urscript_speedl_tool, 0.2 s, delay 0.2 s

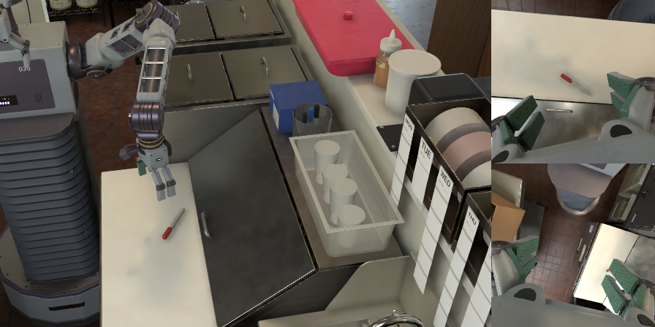R -639 822 1411, 0 100 0, 98 0 18, 112. L -249 1121 1278, 0 100 0, -52 0 85, 112. Camera 1298, 0 63 77, 100 0 0

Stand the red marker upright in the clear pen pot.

speedl(in_tool([-0.002, 0.000, 0.001, 0.00, 0.00, 0.00]), a=5) # right
rq_move(0) # right
speedl(in_tool([0.062, -0.064, 0.167, -0.03, 0.02, -1.01]), a=5) # left
rq_move(0) # left
